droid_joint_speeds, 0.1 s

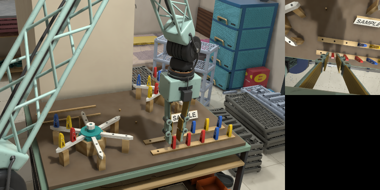R joints 63 35 113 0 33 -63, 349 -620 849, 0 0 -100, 0 -100 0, 32. Torso joints 22. Base. Camera -568 -77 1538, 82 -36 -45, -39 -92 5

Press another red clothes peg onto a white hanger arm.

[0.00, 0.07, 0.02, 0.00, -0.08, 0.00, 0.82, 0.000, 0.000, 0.000, 0.00]
